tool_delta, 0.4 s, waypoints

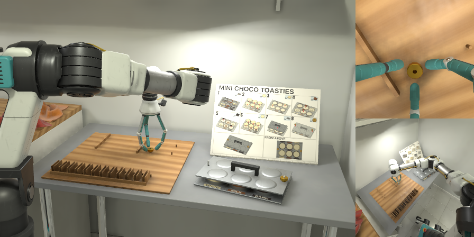R -105 630 1482, 0 100 0, 34 0 -94, 37, tips 0 -26 200, 21 12 199, -22 12 199. Base. Camera 1421, 0 32 95, 100 -1 0

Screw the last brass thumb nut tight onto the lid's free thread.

R500500509500500499497t500503500i498499500m502499500
